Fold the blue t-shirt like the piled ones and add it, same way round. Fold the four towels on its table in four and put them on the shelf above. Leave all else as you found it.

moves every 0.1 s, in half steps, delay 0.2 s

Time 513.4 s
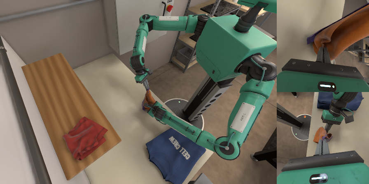C554 R523683393538589474443501418003e521619498 L536725382483574565557454568002e613654289

R448528510501494504500 L482512503488486484500
R448526513502494503500e500508483 L477508506488486487500
R449522515501494502500e499504481 L477508509489488488500
R447518516501494502500 L474504509489488488500
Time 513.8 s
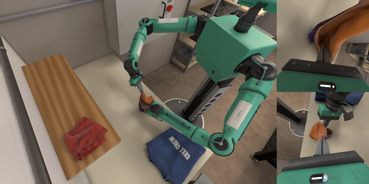C554 R512690395537590477448500415003e521622494 L532728382486582556544455578002e606652293

R447516516502494503500 L472502513491488487500
R451514514 L472500515490488490500
R470506509500498503500 L483498510
R491500504 L497498502499498498500
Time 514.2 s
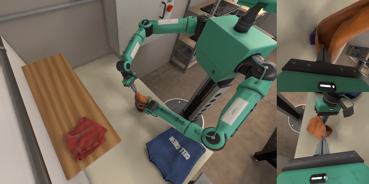C554 R500694398537591480451501413003e521624491 L525730384488587549533457584002e598651299

hold
hold
hold
hold
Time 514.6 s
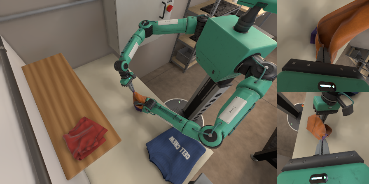C554 R499694398537591479451500413003e521624491 L525729385489587548532457585002e597651300

hold
hold
R501500502 L493506500501502492500
R498504504 L484512499502504486500
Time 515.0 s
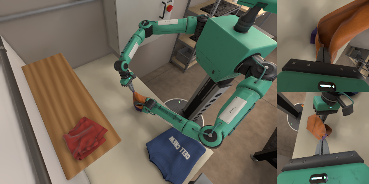C554 R499694398537591479451500413003e521624491 L525730385489587548532457585002e597651300

R495506504 L479514498504504482500
R495506504 L479516498504504482500
R495506504 L482516496503504483500
R495506504 L482514496504504485500
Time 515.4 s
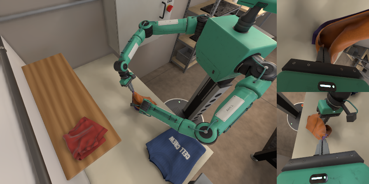C554 R497696399537591479451500413003e521625490 L520733384501586551529451582002e592654306

R495506504 L482514496509502489500
R495506504 L484518495514500492500
R494506502 L484518495515500497500
R494506502 L484518495515500497500
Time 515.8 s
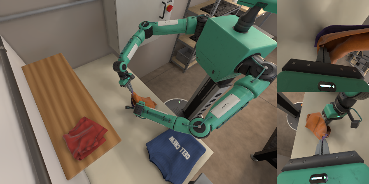C554 R496697400537591479451500413003e522626490 L516737383510582556525443578002e589657314

R492506503 L483518493514500495500
R494506505 L485518493514500495500
R497502502 L492510496
hold
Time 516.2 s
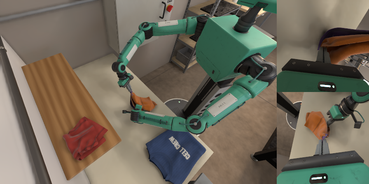C554 R494699400537591479451500413003e522627489 L512741381512575565524434571002e587662321

hold
hold
hold
hold
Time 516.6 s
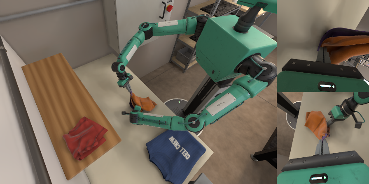C554 R494699400537591479451500413003e522627489 L512742381512575566524434571002e587662322

R497502502 L496492495494506502500
R494504505 L491488487489512505500
R492506506 L486486483483518507500
R490508507 L484490482481518508500
R490510507 L483494483481516508500
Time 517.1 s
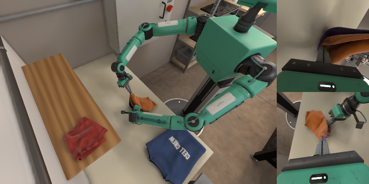C554 R493700401537591479451500413003e522627488 L511741380514577562528437572002e586660323

R490510507 L481498484481514508500e474476529
R489510508 L481504484481510508500e474478529
R489510508 L479508485483508510500
R490510507 L482512486484506509500
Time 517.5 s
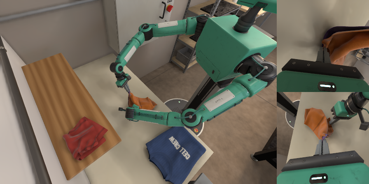C554 R490703402537591479451500413003e522629487 L506740376516587548541450576002e579654327

R492506506 L485512489486506508500
R495502504 L493508493492504506500
hold
R504498499
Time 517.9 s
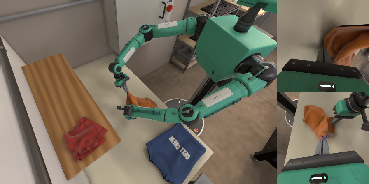C554 R487705404537591479451500413003e522630487 L502743373513592538547461579002e577653331

hold
hold
hold
hold
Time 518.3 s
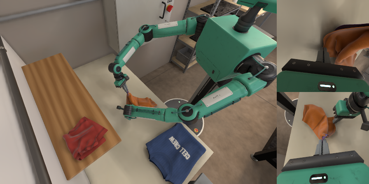C554 R487705404537591479451500413003e522630487 L502743373512592537548462579002e577653331

hold
hold
L506498505498502501500
L511498512497502502500
L512496513497502502500
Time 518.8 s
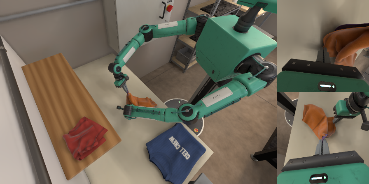C554 R487705404537591479451500413003e522630487 L502743373512592537548462579002e577653330

L513496511497502502500
L513498511497502502500
L511498512497502502500
L512496513
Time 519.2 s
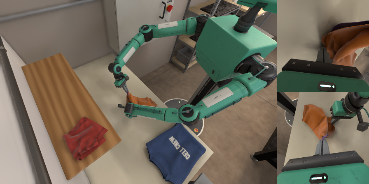C554 R487705404537591479451500413003e522630487 L504743376511593535550465579002e578653328

L512496513497500502500
L512498513497502502500
L511498512497502502500
L511498512497502502500
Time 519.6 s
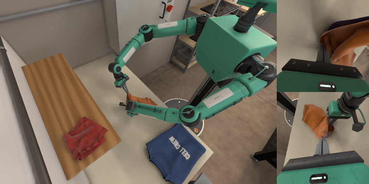C554 R487705404537591479451500413003e522630487 L506743378510594532551467580002e578652327

L510498510
hold
L506498501
hold
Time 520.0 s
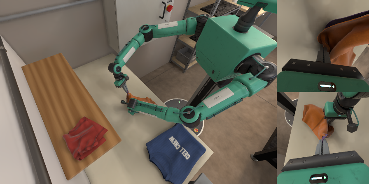C554 R487705404537591479451500413003e522630487 L507743381510595531552469579002e579652327

hold
L499496506497502502500
L494496512495502504500
L493496515495502504500
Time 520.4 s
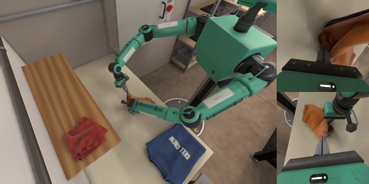C554 R487705404537591479451500413003e522630487 L507743381510595530552469580002e578652327

L492498513495502504500
L492498513495504504500
L492496513
L494496512498502504500
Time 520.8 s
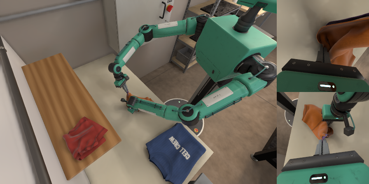C554 R487705404537591479451500413003e522630487 L505743383508596527554473580002e577652329

L494496512496502505500
hold
hold
L503498500
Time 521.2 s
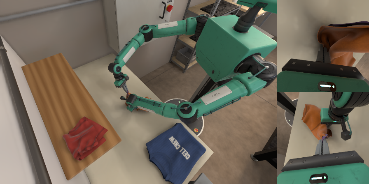C554 R487705404537591479451500413003e522630487 L503743387506597524556476579002e575651333

L503498500
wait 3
R518470497502504499500e496482505 L511478495504504509500e505486469
R531442495500508497500e495470521 L519458489508506519500
R538428495499512498500e496468532 L525446487511508522500
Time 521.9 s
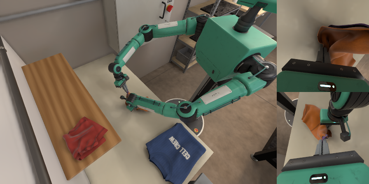C554 R487705404537591479451500413003e522629488 L503743387506597525557477579002e576650330

R540432498498512497500e498476531 L526446491511508522500
R537432500498512497500e498474528 L525446494511508522500
R538434502498512494500e502472533 L528448497514510522500
R540434504496516495500 L529446499515512524500
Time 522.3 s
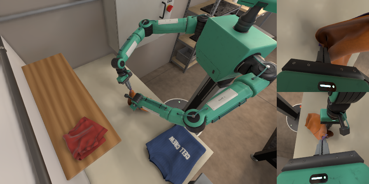C554 R494692403536590476445500417003e522623494 L507733385493595531563480575002e581646316

R541436505496520495500 L533446501514512527500
R543438508496522495500 L535446504514512527500
R544438510496522495500 L539448506515512524500
R543438511495522496500e511472546 L539448509515512524500
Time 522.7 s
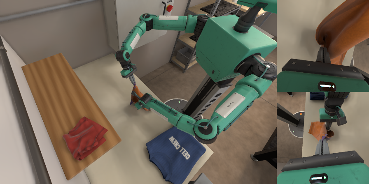C554 R503677404535588469433500426003e523616507 L514721384477588542573487567002e592642299

R541440512495522496500 L538448512514512527500
R542438514496520495500 L538448515514512527500e541496465
R542436514496520495500 L536446519516510525500
R541438515494524495500 L535448521518508522500
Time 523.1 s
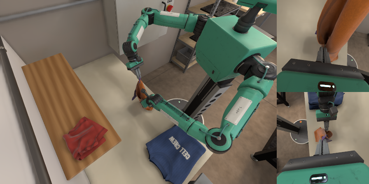C554 R512664406531586460422500438003e526610517 L522710386466578553580495559002e602642290

R540440518492526496500 L534450523520504518500
R540438518492526496500 L533448525523502515500
R538438519491526494500 L534448527523500515500
R538438519491528494500e528478549 L534450527523500515500
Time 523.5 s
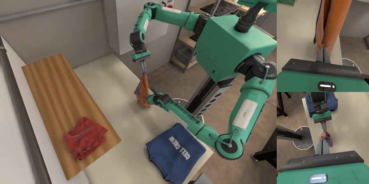C554 R520651410526583451412500453003e530605528 L529698391457564564583500556002e611644285

R536442519490526497500e528474542 L532452524523500515500
R523464511494514499500e516488525 L521468515514500509500
R508486504e504500505
Re498502497
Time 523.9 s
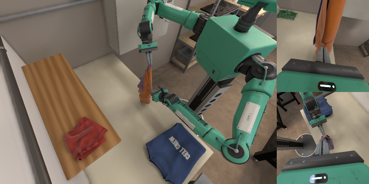C554 R527639414518579442405499470003e536601537 L535688396451548573583500556002e618648283

R499500498
R504498499500502500500 L503498500
hold
L507498503
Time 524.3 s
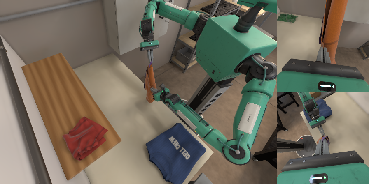C554 R527639414518579442404500470003e536601537 L535688396451547573583500556002e618648283

hold
R500498500 L503500500
hold
hold
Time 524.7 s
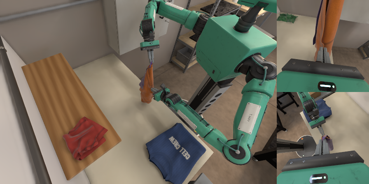C554 R528639414518579442404500471003e536601537 L535688397451547573583500556002e618648283

hold
L508492487505506504519
L512486472510512507524
L509486464510510507500e498434474
